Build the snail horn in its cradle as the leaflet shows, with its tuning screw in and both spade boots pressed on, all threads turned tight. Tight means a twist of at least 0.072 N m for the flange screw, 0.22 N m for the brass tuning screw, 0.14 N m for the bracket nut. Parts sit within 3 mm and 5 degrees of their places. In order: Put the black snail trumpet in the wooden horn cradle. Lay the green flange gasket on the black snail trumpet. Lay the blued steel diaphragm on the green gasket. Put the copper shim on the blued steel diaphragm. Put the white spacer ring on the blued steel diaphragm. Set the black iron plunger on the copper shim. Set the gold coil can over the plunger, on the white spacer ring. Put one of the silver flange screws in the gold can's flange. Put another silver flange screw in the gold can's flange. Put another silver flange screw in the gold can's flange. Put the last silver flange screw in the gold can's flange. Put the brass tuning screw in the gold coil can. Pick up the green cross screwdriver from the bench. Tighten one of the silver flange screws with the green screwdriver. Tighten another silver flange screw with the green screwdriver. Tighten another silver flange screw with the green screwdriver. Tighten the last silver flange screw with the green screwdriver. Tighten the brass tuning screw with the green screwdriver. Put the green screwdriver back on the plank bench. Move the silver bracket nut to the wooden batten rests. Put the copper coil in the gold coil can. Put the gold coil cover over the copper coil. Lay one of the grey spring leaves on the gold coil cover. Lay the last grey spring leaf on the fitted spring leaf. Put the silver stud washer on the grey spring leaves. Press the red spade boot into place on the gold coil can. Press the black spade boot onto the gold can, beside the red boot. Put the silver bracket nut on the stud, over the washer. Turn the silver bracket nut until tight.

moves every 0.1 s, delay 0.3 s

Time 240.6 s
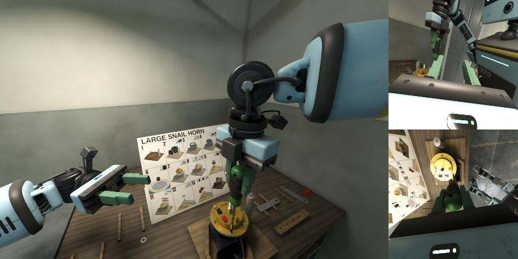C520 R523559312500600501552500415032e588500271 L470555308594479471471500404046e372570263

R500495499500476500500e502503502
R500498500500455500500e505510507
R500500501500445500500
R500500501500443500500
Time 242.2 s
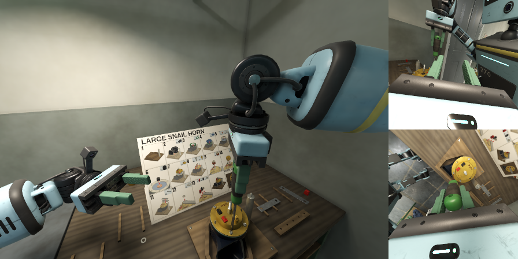C520 R523557312500600500500500600032e593516281 L470555308594480471471500404046e372570263

R500500500500442500500
R500500500501443500500e499508504
R500500500501443500500
R500499500500443499500
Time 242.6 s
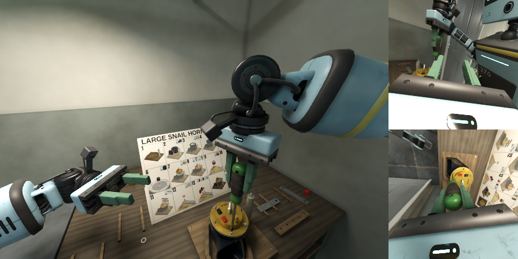C520 R524557312500600499418500557032e593523285 L470555308594480471471500404046e372571263

R500500500500443499500
R500500500500447500500e499507503
R500500500500467500500
hold
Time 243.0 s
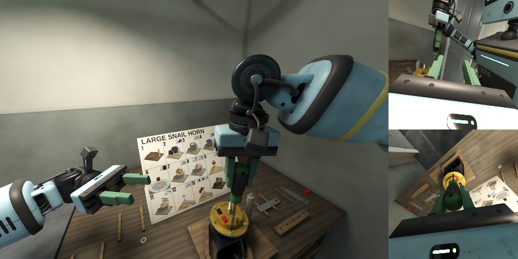C520 R523557312500600499401500485032e592526286 L470555308594480471471500404046e372571263

R500500500500498500500
hold
hold
R500501500
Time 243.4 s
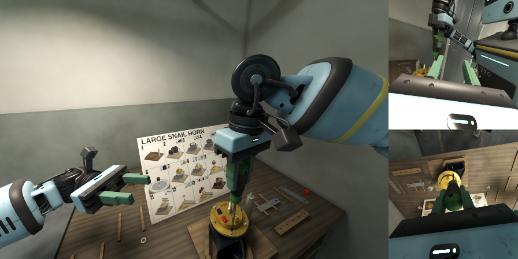C520 R523557312500600500414500448032e591528287 L470555308594480471471500404046e372570263

R500502499e502497498
R500505499e503498498
R501508500501502500500e503501499
R500506501500516500500e503501499
R500503500499533500500e502497498
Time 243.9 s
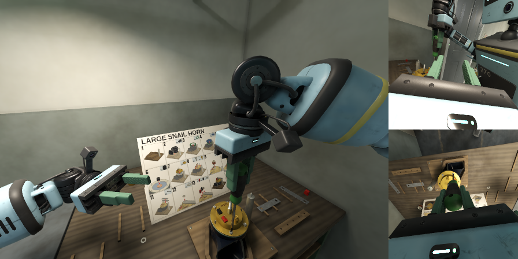C520 R523558312500600500415500448032e592528287 L470555308594479471471500404046e372570263

R500503500499547500500
R500503500499556500500e502490495
R500503500499560500500
R500503499499560500500
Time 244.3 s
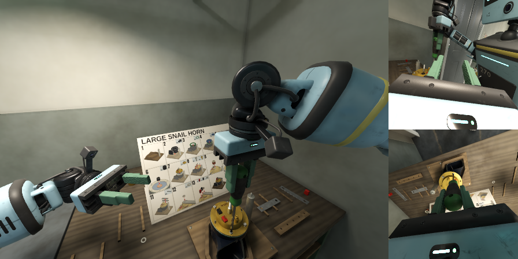C520 R524559312500600500405500470032e593527286 L470555308594480471471500404046e372570263

R500503499499560500500e501488494
R500503500499561500500
R500503500499561500500
R500503500499561500500e499488494
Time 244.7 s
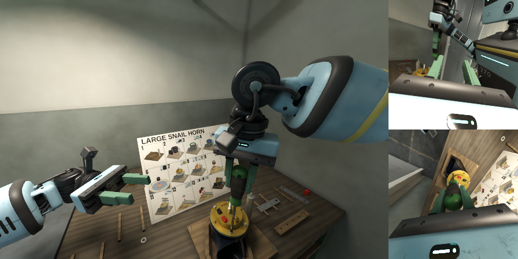C520 R524559312500600501415499552032e593522284 L470555308594479471471500404046e372570263

R500503499499560500500
R500503499499560500500
R500503499499560500500e497486493
R500503500498561500500
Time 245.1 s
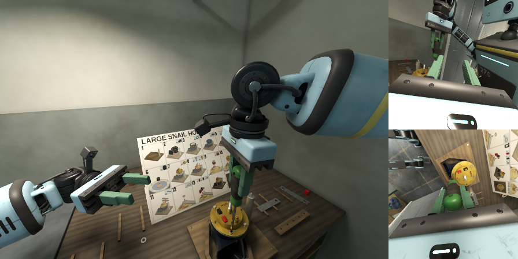C520 R524559312500600501488499599032e593517281 L470555308594479471471500404046e372571263

R500503500498561500500
R499503499499558500500e495486492
R500500500500488500500
R500500501500464500500
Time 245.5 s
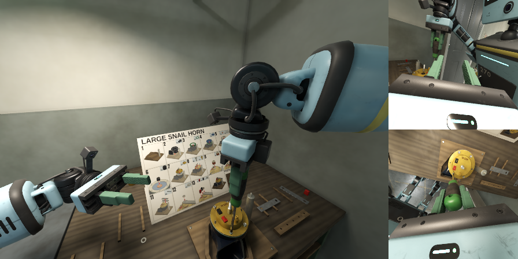C520 R524560312500600501569500572032e593511278 L470555308594479471471500404046e372571263

hold
hold
hold
R500500499500505500500
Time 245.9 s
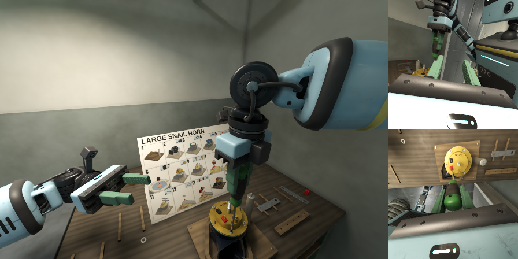C520 R524559312500600501579499561032e593510277 L470555308594479471471500404046e372570263

R500500500500510500500
R500500500500512500500
R500500500500512500500
R500500500500508500500e501502501
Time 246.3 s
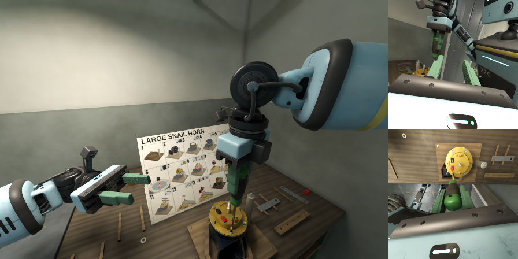C520 R524559312500600501579500562032e593510278 L470555308594480471471500404046e372570263

hold
hold
R501500500500503500500
R501500500500506500500
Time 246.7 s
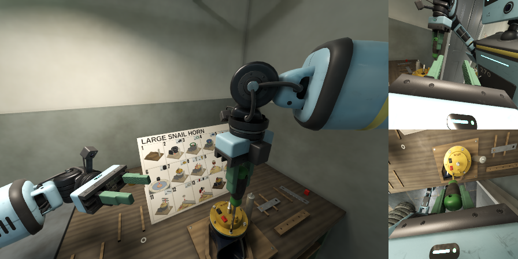C520 R524559312499600501587500548032e593510277 L470555308594479471471500404046e372570263

R500500500500505499500
R500500500
hold
hold
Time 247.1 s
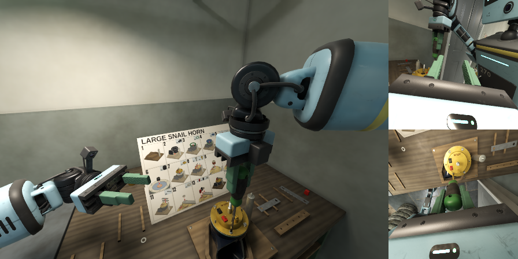C520 R524559312499600501589500545032e593510277 L470555308594479471471500404046e372570263

hold
R501500500500497499500
R500500500500493499500
R500498500
R500496500500498500500
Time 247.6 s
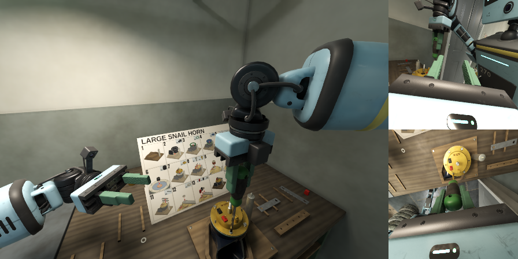C520 R524559312499600501590500544032e593510277 L470555308594479471471500404046e372570263

R501493500
R500492500
hold
hold
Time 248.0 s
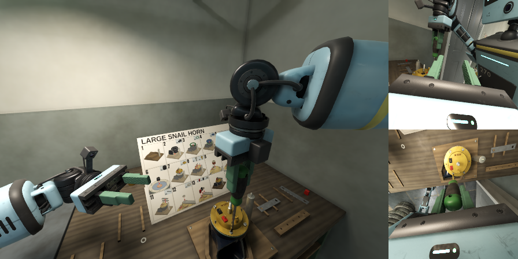C520 R524558312500600501587500549032e593511278 L470555308594479471471500404046e372570263

hold
R500492500500495500500
R499485500500487500500
R495481500500473500500
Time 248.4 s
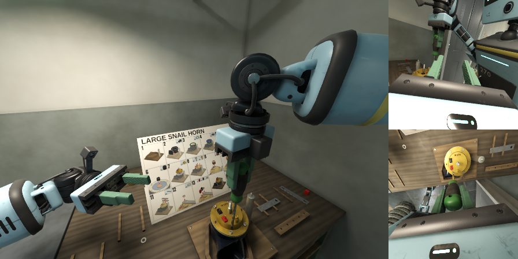C520 R524557313500600501587500549032e592510277 L470555308594479471471500404046e372570263

R491482500500460500500
R487485501500453500500e487502507
R484488503500450499500e482502508
R482490506500450499500e479504510
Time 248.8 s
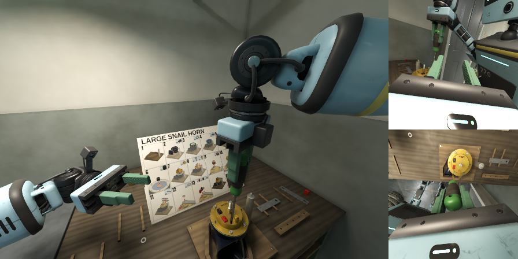C520 R522550313499600501569500573032e591510278 L470555308594480471471500404046e372571263

R482492508500450500500e479507511
R484494512500450500500e480508510
R487498516500450500500e480510510
R493500519501449500500e485511509
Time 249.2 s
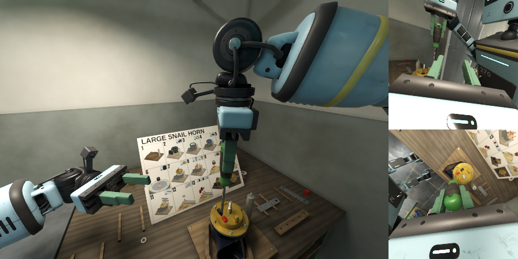C520 R515545314500600500502500600032e583511282 L470555308594479471471500404046e372571263

R499503520501449500500e490512508
R504506520500450500500e494512507
R507509518500450500500e498512506
R509511516501450500500e503505502
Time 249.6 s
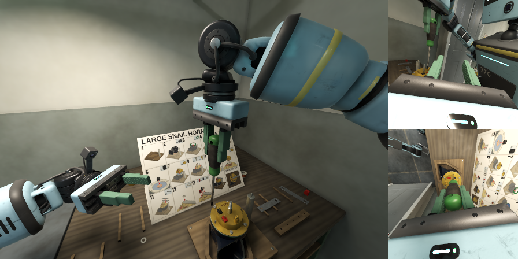C520 R511545321500600500433500574032e575515286 L470555308594479471471500404046e372571263

R509513513501451500500e505503501
R507514509501454500500e506499499
R505516505500462500500
R502513502500478500500
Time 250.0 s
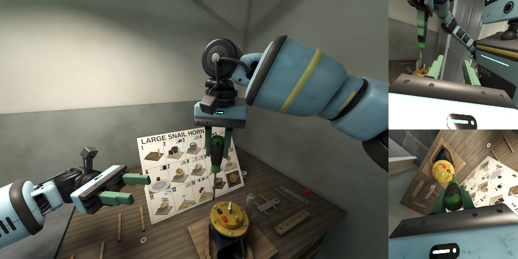C520 R514550329500600500400500500032e575520288 L470555308594480471471500404046e372570263

R500510501
R500506500
R500502500500500500500
hold
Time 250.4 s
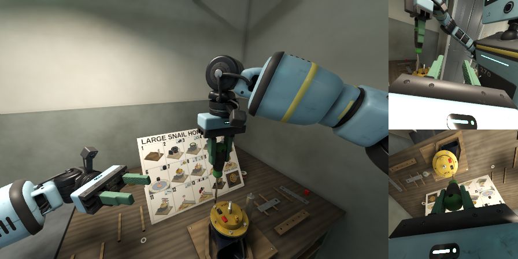C520 R515555331500600500406499465032e576522289 L470555308594480471471500404046e372571263

hold
R501501500
R501503500
R501507500500501499500
R500509500500504499500
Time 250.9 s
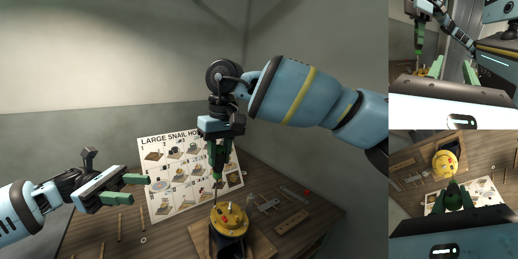C520 R515556331500600500407499464032e577522289 L470555308594479471471500404046e372571263

R499506500500518500500
R499504500500534500500
R499504500500547500500e501494497
R500504501500556500500e501492496
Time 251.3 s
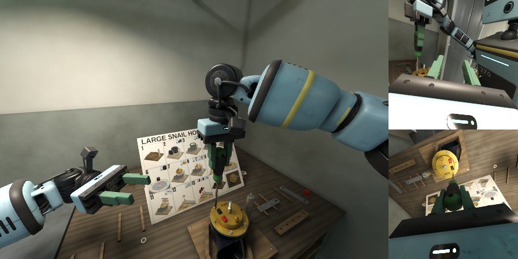C520 R516558331500600500405500470032e577523289 L470555309594480471471500404046e372571263

R500504500500560500500e501492496
R500504501500560500500e501493496
R500504501500561500500e500492496
R500504501500561500500e499492496
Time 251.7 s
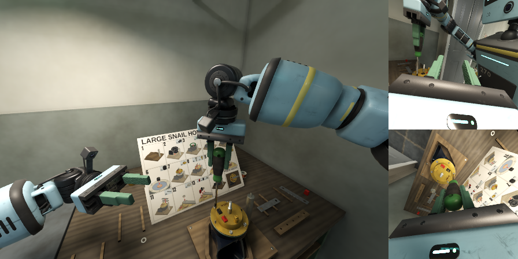C520 R516558331500600500409500541032e577521288 L470555309594479471471500404046e372571263

R500504501500561500500e499491496
R501502500499560500500e498489495
R500502500499560500500
R500502499499560499500
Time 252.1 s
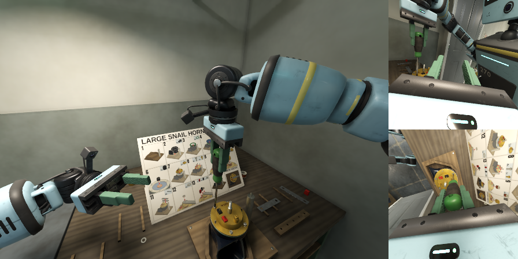C520 R515559331499600500475500597032e577517286 L470555308594479471471500404046e372570263

R500502499499560499500
R500502500499560500500
R500502500499560500500e494488493
R500502500499560500500
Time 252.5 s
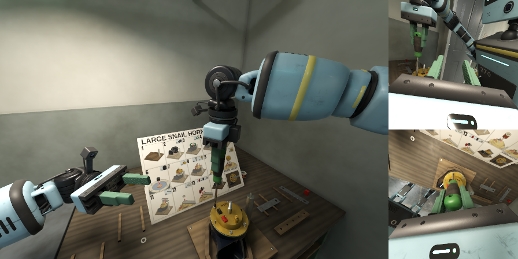C520 R515559331499600500560500580032e577513284 L470555309594479471471500404046e372571263

R500502499499560499500
R500502500499560500500
R500502500499560500500e492487492
R500502500499560500500
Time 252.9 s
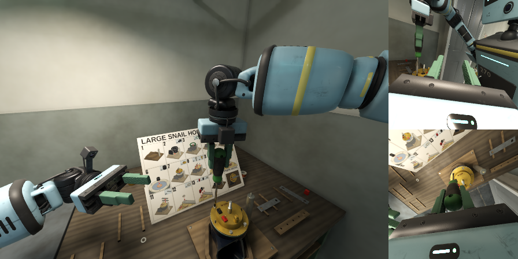C520 R516559331499600500600501503032e575508281 L470555308594479471471500404046e372570263

R499503499499560499500
R499503500499556500500
R500503500500535500500
R500503500500512500500
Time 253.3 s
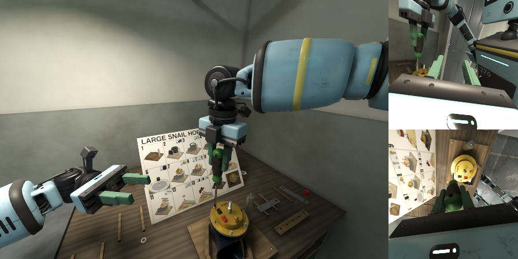C520 R516559331499600500565501424032e572503278 L470555308594480471471500404046e372570263

hold
hold
R500500500499496500500
R500497500500493500500
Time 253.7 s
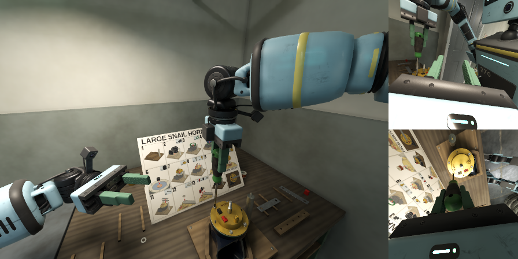C520 R516559331500600501527501404032e570500276 L470555308594480471471500404046e372571263

R500494500500494500500e502502502
R500493500500494500500e504506505
R500495500500476500500e507511508
R500499500500455500500
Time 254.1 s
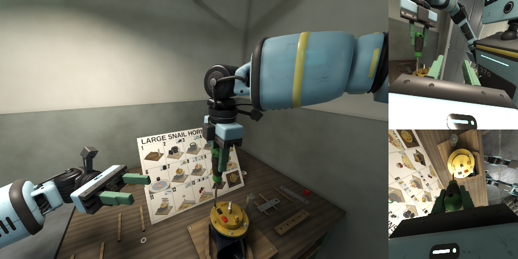C520 R516558331500600500533500406032e570500276 L470555308594479471471500404046e372570263

R500500500500445500500
R500500500500443500500
R500499500501443500500
R500500500501443500500
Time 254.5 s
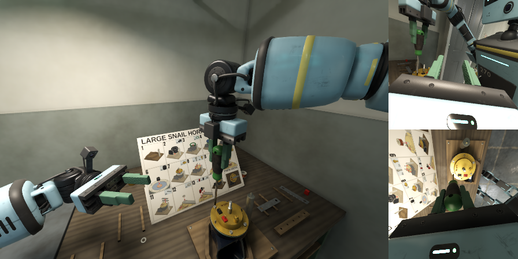C520 R516557331500600500571500430032e573504279 L470555308594480471471500404046e372570263

R500500500500443500500e502508505
R499500500500443500500
R499499500500443500500
R500500499500443500500
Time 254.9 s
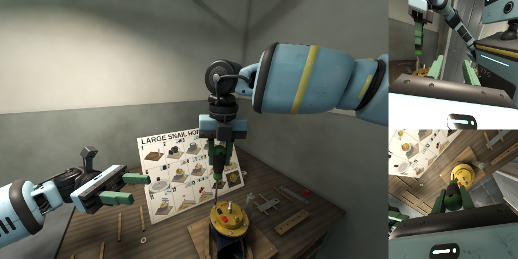C520 R516557331500600500600500508032e575509282 L470555308594480471471500404046e372570263

R501500500500443500500
R500500500501443500500e502507504
R500500500501443500500
R500500500500443500500
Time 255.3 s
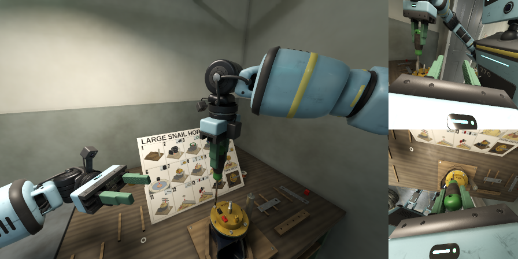C520 R515556331500600500559500580032e576514285 L470555308594480471471500404046e372570263

R501501500500442499500
R500500500500443500500
R500499500500443500500e500505502
R500500500500443500500
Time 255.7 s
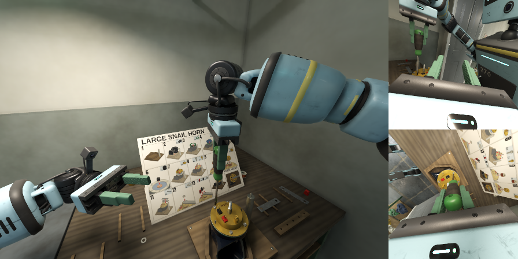C520 R516557331500600500478500598032e577518287 L470555309594480471471500404046e372571263

R500500500501443500500
R500500500500443500500
R500500500500443499500
R500500500500447499500e498504502
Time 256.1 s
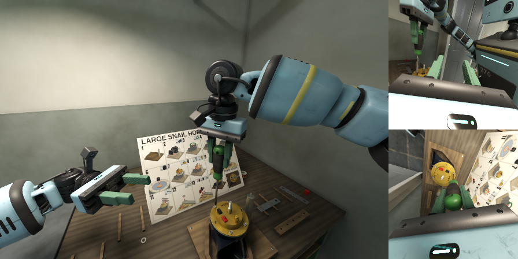C520 R516557331500600500412500547032e577521288 L470555308594480471471500404046e372571263

R500500500500466500500
hold
hold
R500499500500500500500
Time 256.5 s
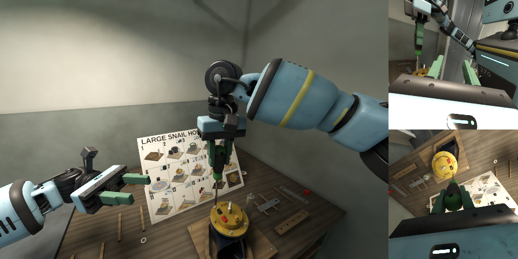C520 R516557331500600500405500468032e577524290 L470555308594479471471500404046e372571263

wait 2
R499501500
R499503500e501496498
R499506499e503495497
R500507499500502501500e504497498
